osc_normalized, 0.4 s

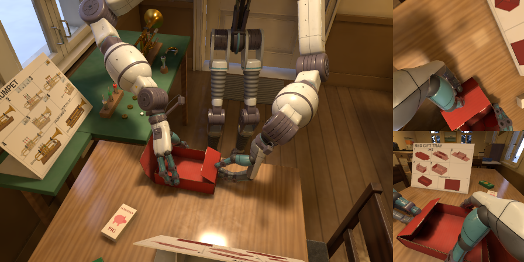R 656 -296 787, 16 47 -87, 96 -27 3, 119, tips 21 -29 145, 30 136 151, 6 131 154. L 691 -151 797, -17 -91 -38, -22 -34 91, 16, tips 21 -38 154, 30 -74 154, 6 -74 154. Camera 1324 -274 1591, -72 4 -69, 4 100 1

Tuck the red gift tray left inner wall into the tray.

[0.000, -0.001, 0.000, 0.000, 0.000, 0.000, -1.00, 0.000, 0.000, 0.000, 0.000, -0.012, -0.001, 0.000, 0.000, 0.000, -0.004, -0.026, -0.032, 0.379, -0.102, 0.062, 0.94, 0.004, -0.019, -0.001, 0.000, 0.000, 0.000, 0.000, 0.000, 0.000]
